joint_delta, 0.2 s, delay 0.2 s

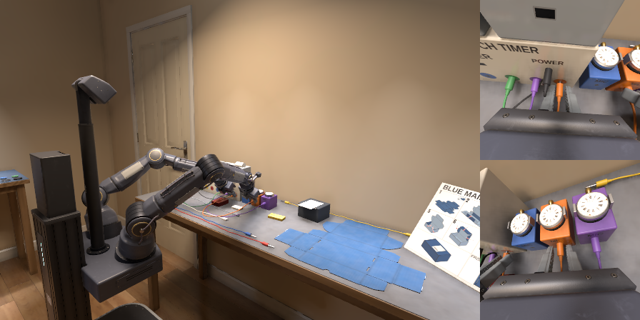R joints 27 43 30 75 -35 28 12, 696 -276 47, 64 21 -74, 1 -97 -26, 24. L joints -28 69 18 52 -76 53 69, 693 -128 45, 69 1 -72, 0 -100 -1, 19. Torso joints 369. Base. Camera -456 -1138 560, 75 63 -20, 64 -77 1

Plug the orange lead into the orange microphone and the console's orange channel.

R501501500500500500499500 L502491500516498495503501 B500500500
